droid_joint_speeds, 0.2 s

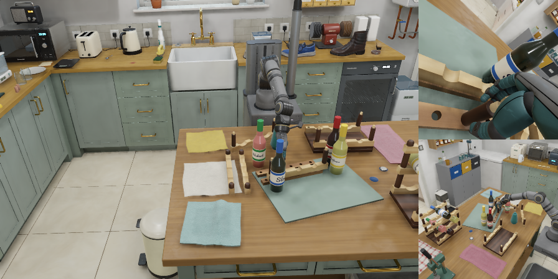R joints 11 46 16 70 -36 32 38, 669 -24 71, 0 1 -100, 96 -27 0, 32, tips 12 17 105, 20 61 105, 5 62 105. Torso joints 580. Base. Camera 1899 -311 908, -86 -2 -51, 0 100 -4

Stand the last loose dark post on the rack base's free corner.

[0.00, 0.01, -0.01, 0.00, 0.00, -0.01, 0.00, 0.60, 0.000, 0.000, 0.000, 0.000, 0.000, 0.000, 0.000, 0.000, 0.000, 0.000, 0.000, 0.000, 0.00]
